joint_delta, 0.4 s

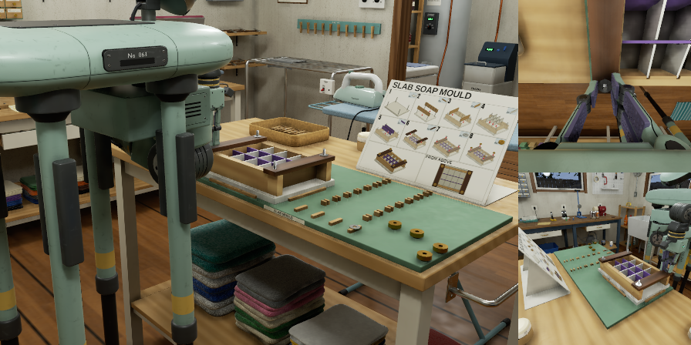R joints -104 108 65 123 61 100 -20, 504 212 962, 0 0 -100, -10 -100 0, 21. Torso joints 584. Base. Camera -531 -917 1354, 71 64 -31, 67 -74 1

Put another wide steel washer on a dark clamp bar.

R498496505506506496499513 B500500500
